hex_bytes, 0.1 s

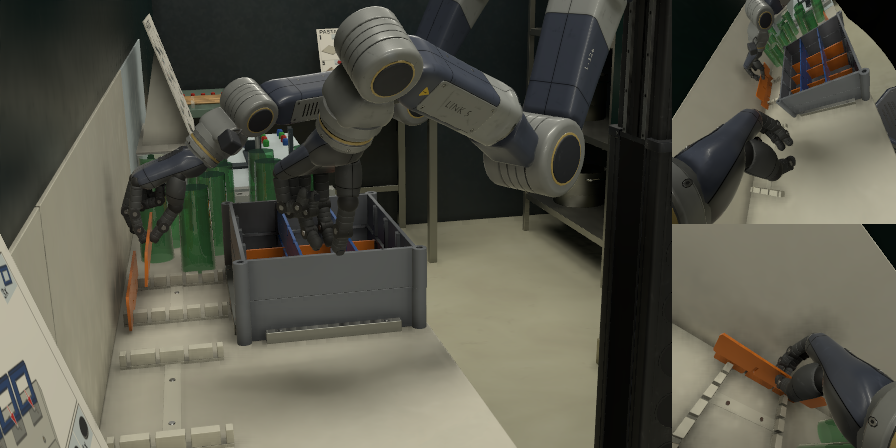R -285 365 1258, -22 97 -4, -96 -23 -17, 0, tips 15 41 123, 23 55 125, 6 55 124, -10 42 56, -22 42 51. L -15 284 939, 0 100 0, 57 0 -82, 15, tips 15 -32 125, 24 -62 126, 7 -62 126, -10 -40 66, -22 -39 60. Base. Camera 475, -1 27 96, 100 3 0

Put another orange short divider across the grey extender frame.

8067FE7FD800800800FFF800800800800800800800800800800800800800800800800800800800800800D8F800800800800800800800800800800800800800800800800800800
